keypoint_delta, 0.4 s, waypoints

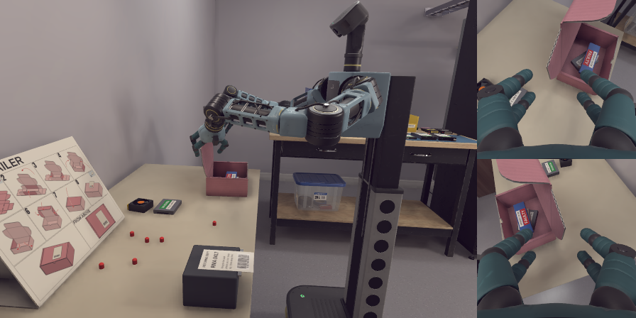R -94 251 1505, -23 69 -68, -92 8 39, 63, tips 19 -40 131, 19 40 131, -19 40 131, -19 -40 131. L -101 252 1100, -20 69 69, 93 -8 36, 63, tips 19 40 131, 19 -40 131, -19 -40 131, -19 39 131. Base. Camera 464, 1 25 97, 100 -3 0

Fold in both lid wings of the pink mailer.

R493516483504499497497502503t500500500i500500500m500500500r500500500 L490516517507498502499501500t500501500i500500500m500500500r500500500 B500500500
